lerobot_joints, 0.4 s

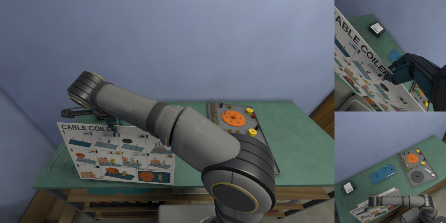R joints -28 10 32 81 -28 78 62, 342 331 303, -19 0 -98, 98 0 -19, 0, tips 13 34 104, 17 44 105, 1 43 104. Torso joints 516. Base. Camera 23 158 675, 74 -1 -67, -2 -100 0
{"j1.pos": -28.3, "j2.pos": 9.8, "j3.pos": 31.9, "j4.pos": 80.9, "j5.pos": -27.7, "j6.pos": 78.1, "j7.pos": 62.1, "grip.pos": 0, "thumb_x.pos": 12.8, "thumb_y.pos": 33.8, "thumb_z.pos": 103.9, "index_x.pos": 17.1, "index_y.pos": 43.8, "index_z.pos": 104.9, "middle_x.pos": 1.3, "middle_y.pos": 43.2, "middle_z.pos": 103.9, "t1.pos": 516.2, "forward.pos": 0.0, "left.pos": 0.0, "turn_left.pos": 0.0}

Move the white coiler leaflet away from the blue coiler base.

{"j1.pos": -26.8, "j2.pos": 9.7, "j3.pos": 31.0, "j4.pos": 84.3, "j5.pos": -27.4, "j6.pos": 74.2, "j7.pos": 61.5, "grip.pos": 0, "thumb_x.pos": 15.7, "thumb_y.pos": 57.5, "thumb_z.pos": 92.5, "index_x.pos": 15.9, "index_y.pos": 27.0, "index_z.pos": 95.9, "middle_x.pos": 3.6, "middle_y.pos": 35.3, "middle_z.pos": 99.4, "t1.pos": 516.3, "forward.pos": 0.1, "left.pos": 0.2, "turn_left.pos": 0.0}
